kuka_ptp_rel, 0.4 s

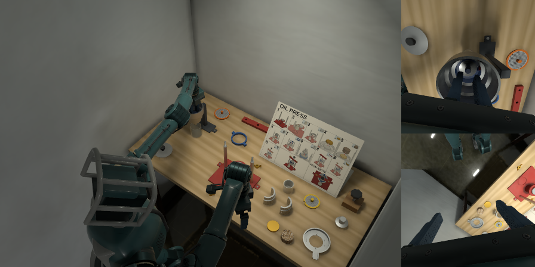R joints 146 21 -114 82 -39 98 -126, 407 -91 1203, 0 0 -100, 0 100 0, 110. L joints 117 24 116 58 -132 -76 -139, 413 645 959, 0 0 -100, 93 37 0, 21. Torso joints 335. Base. Camera 203 -694 2307, 11 65 -75, 97 -24 -6

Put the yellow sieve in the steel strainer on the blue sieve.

R: PTP_REL {A1 -0.01, A2 -0.10, A3 0.02, A4 -0.32, A5 0.03, A6 0.19, A7 -0.12}
L: PTP_REL {A1 6.08, A2 -5.78, A3 -2.01, A4 -0.46, A5 -3.29, A6 -6.48, A7 4.46}
SET_torso({t1 -1.2})
